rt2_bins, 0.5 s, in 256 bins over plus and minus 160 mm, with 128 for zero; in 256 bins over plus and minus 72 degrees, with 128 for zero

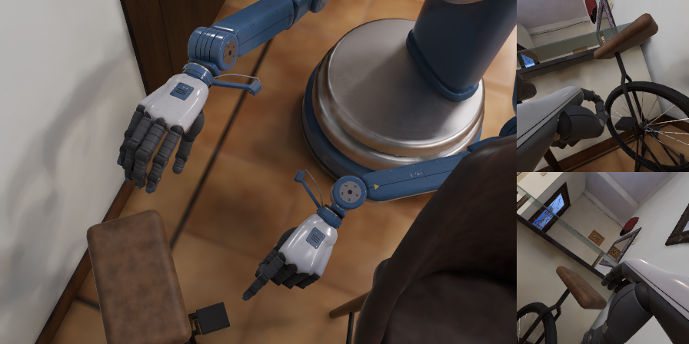R 842 245 736, 54 47 -70, 54 45 71, 110, tips 22 1 176, 29 133 178, 6 133 178, -17 133 172, -40 135 152. L 699 447 442, 63 9 -77, -60 -57 -55, 0, tips 46 -111 134, 41 -156 172, 8 -57 91, -14 -53 84, -31 -53 77. Camera 890 751 1708, -20 -40 -89, -91 41 2

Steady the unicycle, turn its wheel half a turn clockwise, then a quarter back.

0 128 128 127 128 128 128 48 128 128 128 128 128 128 128 128 128 128 128 128 128 128 128 128 128 120 128 128 128 255 128 128 128 128 128 128 128 128 128 128 128 128 128 128 128
